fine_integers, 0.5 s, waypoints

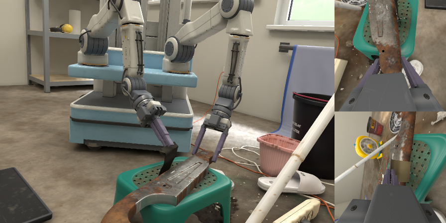R 760 162 233, 66 52 -54, -27 -51 -82, 2. L 645 289 163, 47 -33 -82, -55 -83 2, 63. Camera 1496 141 512, -97 1 -24, -1 100 9
75987,16229,23317,-20930,7298,-6491,160,64495,28912,16302,27125,-8086,8449,6268

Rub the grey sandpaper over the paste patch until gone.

81460,22651,20874,-20925,7298,-6493,372,64560,28896,16180,27154,-8213,8504,5887
